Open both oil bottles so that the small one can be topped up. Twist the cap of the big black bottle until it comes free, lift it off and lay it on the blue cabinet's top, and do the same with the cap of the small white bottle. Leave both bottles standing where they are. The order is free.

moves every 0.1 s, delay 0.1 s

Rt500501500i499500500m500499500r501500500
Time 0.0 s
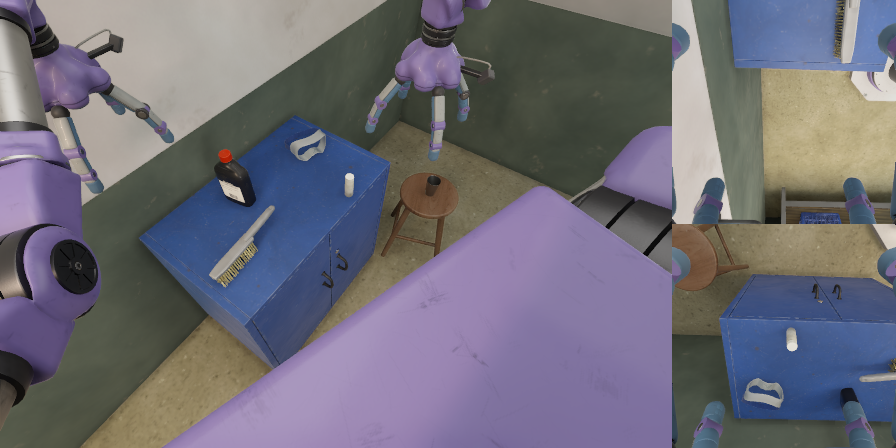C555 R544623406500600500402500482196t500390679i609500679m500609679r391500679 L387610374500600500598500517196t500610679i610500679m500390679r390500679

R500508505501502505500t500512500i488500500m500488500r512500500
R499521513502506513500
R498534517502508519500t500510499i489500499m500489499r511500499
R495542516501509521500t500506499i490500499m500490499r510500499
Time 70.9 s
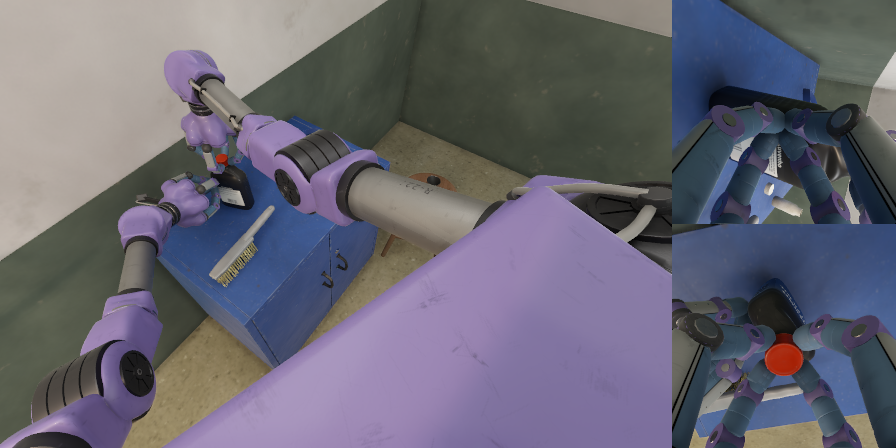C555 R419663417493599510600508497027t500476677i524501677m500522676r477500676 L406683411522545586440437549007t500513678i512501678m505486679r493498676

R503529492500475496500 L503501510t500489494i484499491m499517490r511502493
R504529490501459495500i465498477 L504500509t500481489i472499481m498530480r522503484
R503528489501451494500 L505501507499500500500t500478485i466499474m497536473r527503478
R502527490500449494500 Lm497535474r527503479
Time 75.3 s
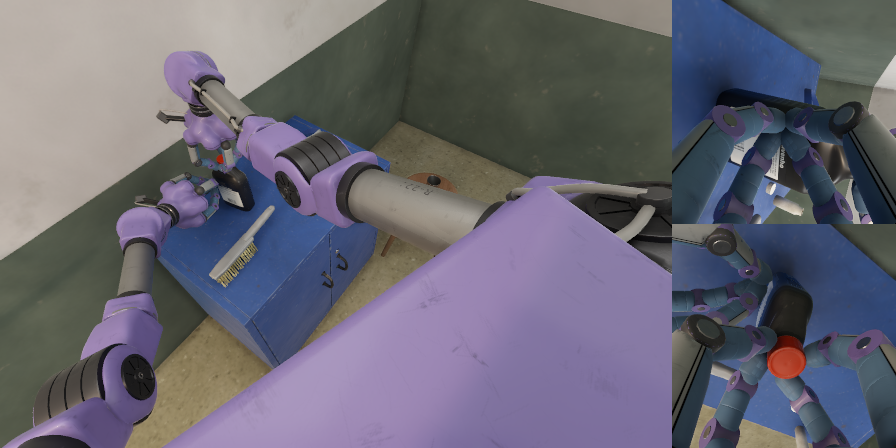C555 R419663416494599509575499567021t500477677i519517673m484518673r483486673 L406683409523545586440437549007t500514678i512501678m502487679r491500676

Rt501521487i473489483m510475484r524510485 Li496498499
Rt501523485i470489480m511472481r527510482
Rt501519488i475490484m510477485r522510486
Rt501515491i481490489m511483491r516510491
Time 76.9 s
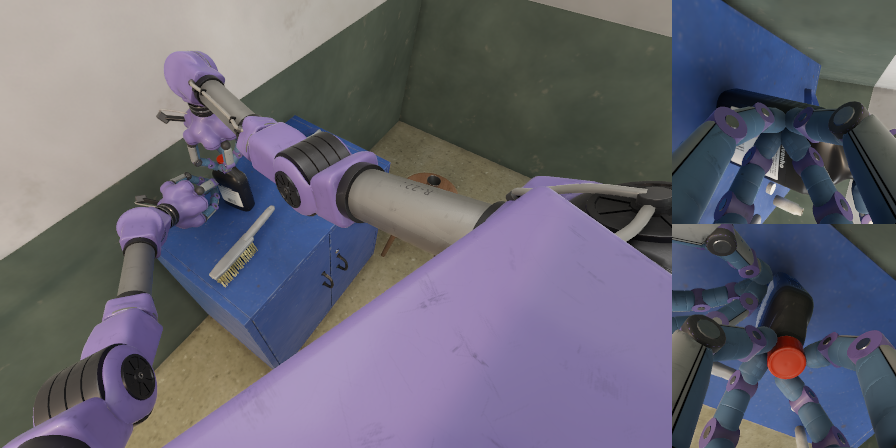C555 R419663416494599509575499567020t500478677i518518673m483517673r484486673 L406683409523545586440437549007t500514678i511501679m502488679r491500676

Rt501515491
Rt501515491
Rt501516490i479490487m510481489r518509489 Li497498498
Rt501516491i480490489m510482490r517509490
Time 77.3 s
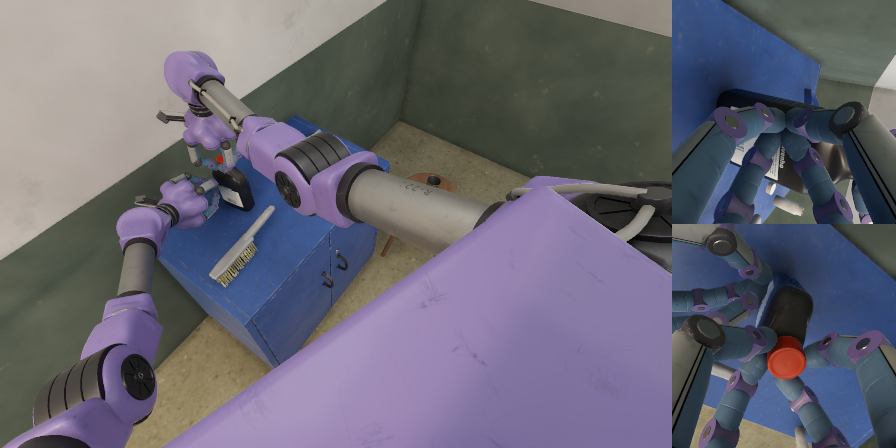C555 R419663416494599509575499567020t500478677i519518673m484517673r483486673 L406683409523545586440437549007t500514678i511501679m502488679r491500676

Rt501515491i481490489
Rt501516490i479490488m510481489r518509489
Rt501516491i481490489m510482490r517509490
Rt501515491
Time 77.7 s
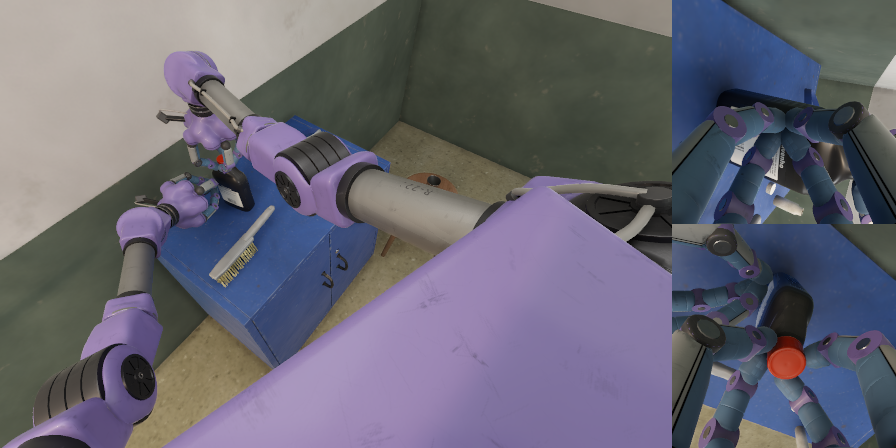C555 R419663416494599509574499567020t500478677i518518673m483517673r483486673 L406683409523545586440437549007t500514678i512501679m502488679r491500676

Rt501515491
hold
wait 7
R500500500t501513493i484495491m505485492r514505492 L501500500501502504500
R500499500t500506497i493497497m503494497r506503497 L501500499502504508500
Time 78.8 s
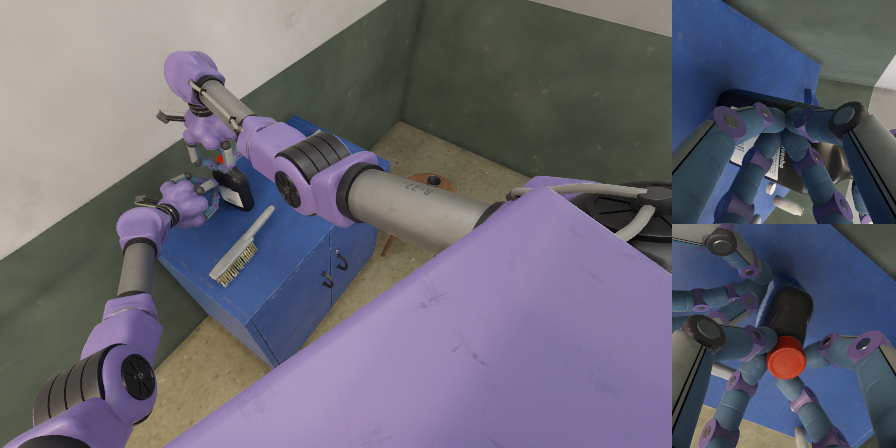C555 R419663416494599509575499567020t500478677i518518673m483517673r483486673 L406683409523545586440437549007t500514678i512501679m502488679r491500676

R500498500t500499500i501500500m500501500r499500500 L501500499503506512500
R500497500t500497500i503499500m501503500r497500500 L501500499504507514500
R500497500501501503500t500496500i505499500m501504500r496501500 L501500499505508515500
R500497500503503507500t500489501i513493503m507513503r487504503 L501501498505508515500
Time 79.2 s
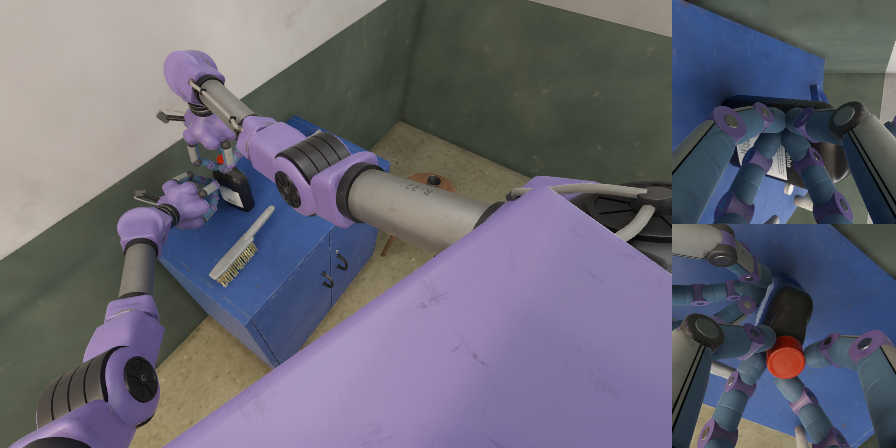C555 R420663416494599509575499567026t500475677i521518673m482520673r481485673 L406683409523545587457425550007t500514678i512501679m502488679r491500676

R501497500505504511500i516487504m513516504r485511504 L501501498504507514500
R501497499506505514500t500492501i512489504m511513504r487511504 L502501498503506513500
R502498498507505516500i506490503m509507503r493509503 L501500499503505511500
R502499499507506517500i502494502m506502502r496505502 L501500500503504509500
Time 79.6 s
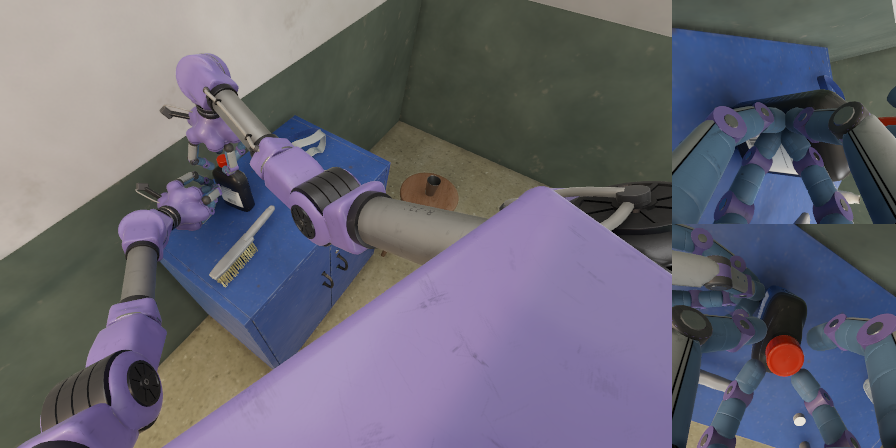C555 R419661415478596517578507562051t500464678i535506677m495535677r466496677 L407683408522544587479415549007t500514678i512501679m502488679r491500676

R503501499507506517500m504501501
R503502499507506517500i500498500 L500501500500501502500
R502502498507506516500
R502502499506505514500i500499500 L500500500500500500500
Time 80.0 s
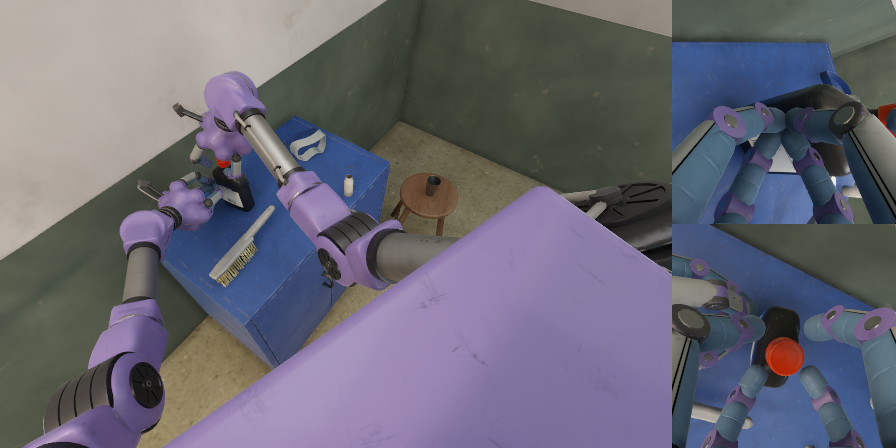C555 R419661415458586529580520556053t500464678i537501679m499536679r464499679 L407684408522544587486413548007t500514678i512501679m502488679r491500676

R502502499505504511500
R501501500504503508500
hold
Rr500501500
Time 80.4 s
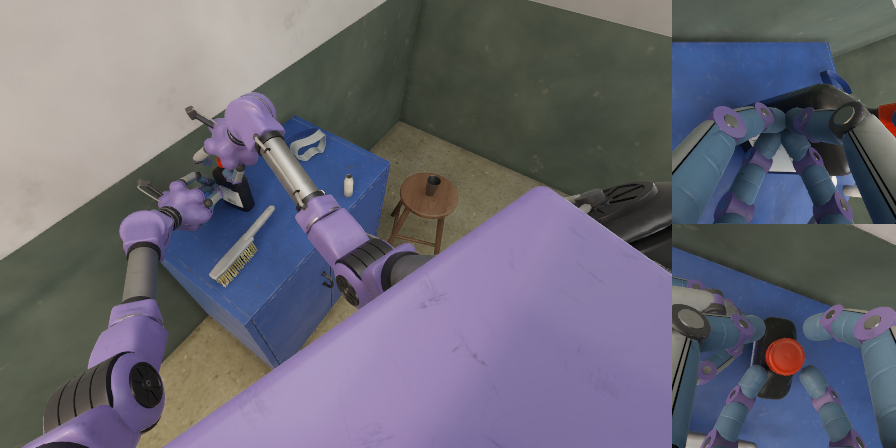C555 R420661415448577537580528554053t500464678i537500679m499536679r463499679 L407683408522544587486413547007t500514678i512501679m502488679r491500676

R500500500
hold
hold
Rr500502500
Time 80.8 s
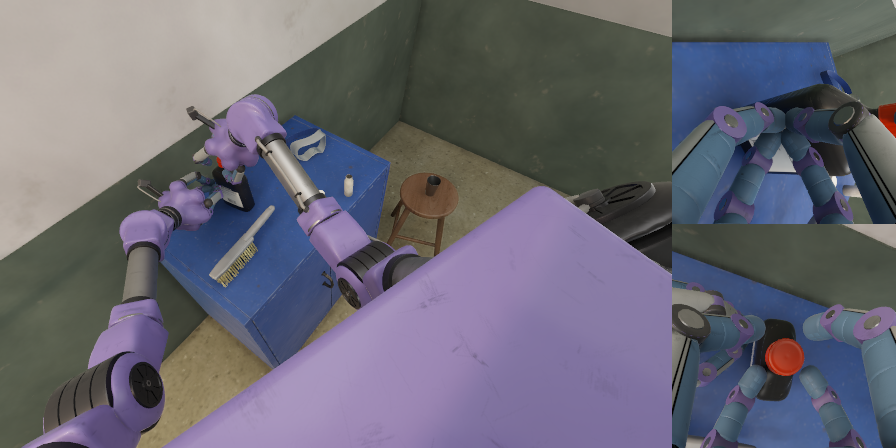C555 R420661415448577537580528554053t500464678i537500679m499536679r463499679 L407683408522544587486413548007t500514678i512501679m502488679r491500676

hold
hold
hold
hold
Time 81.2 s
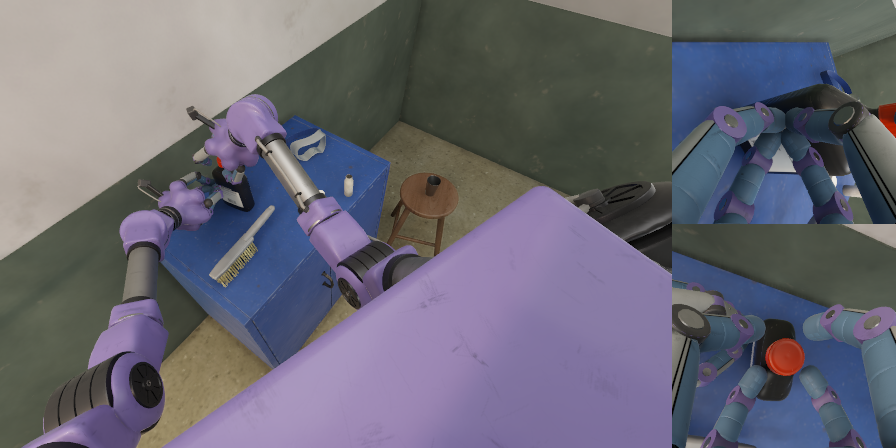C555 R420661415448577537580528554053t500464678i537500679m499536679r463500679 L407683408522544587486413548007t500514678i512501679m502488679r491500676

hold
hold
hold
Lm500504497
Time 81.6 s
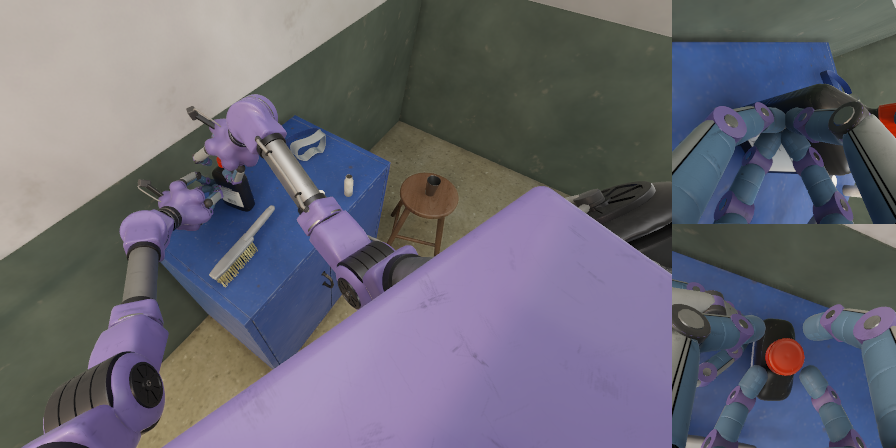C555 R420661415448577537580528554053t500464678i537500679m499536679r463500679 L407683408522544587486413548007t500514678i512501679m502488679r491500676

hold
hold
hold
hold
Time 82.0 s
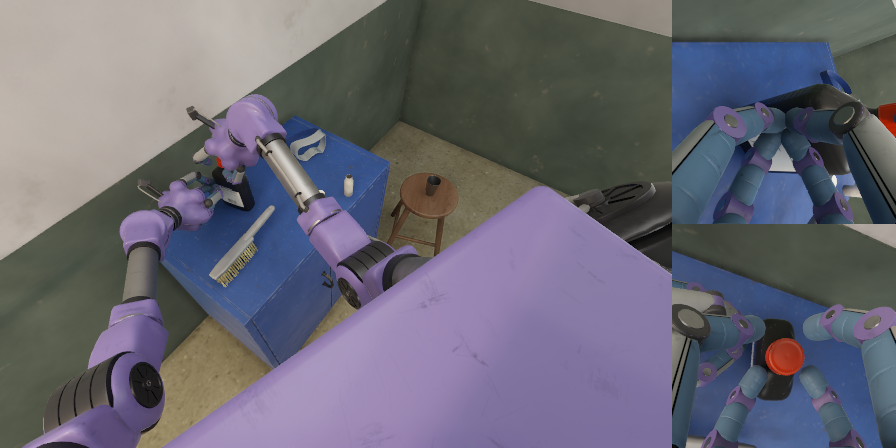C555 R420661415448577537580528554053t500464678i537500679m499536679r463500679 L407683408522544587486413548007t500514678i511501679m502487679r491500676

hold
R501500500t500501500i498500500m501498500r502501500
R503500500t500504500i495500500m501495500r505500500
Ri495500500
R501501500t500504501i495500500m500495500r505500500
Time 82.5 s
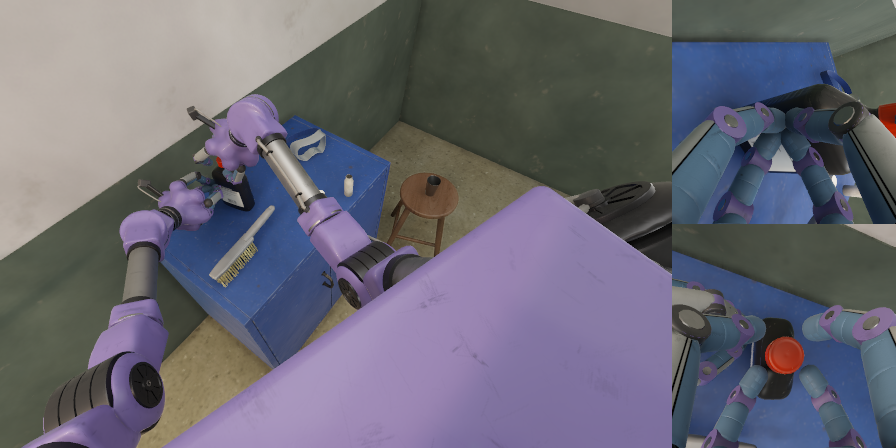C555 R421661415448577537580528554049t500466678i534500679m500534679r465500679 L407683408522544587486413548007t500514678i511501679m502487679r491500676

Rt500504501i495500500m500495500r505500500
R500502500t500504500i495500500m500495500r505500500
Rt500506500i495500500m500495500r505500500
Rt500506500i494500500m500495500r506500500
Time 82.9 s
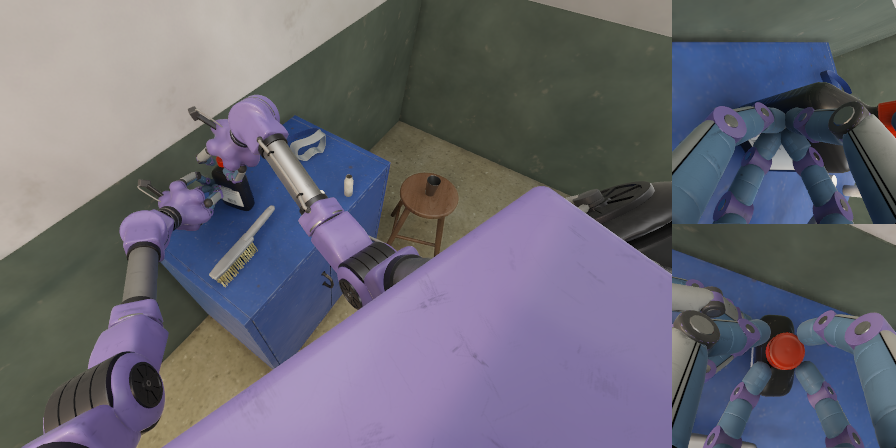C555 R421662415448577537580528554038t500471679i528500679m500528679r471500679 L407683408522544587486413548007t500514678i511501679m502487679r491500676

R500502500t500505500i499500500m500495500r506500500
Rt500501499m500499499r506501499 Lm500505498
Rt500500499r507501499
Rm499500499r507501499
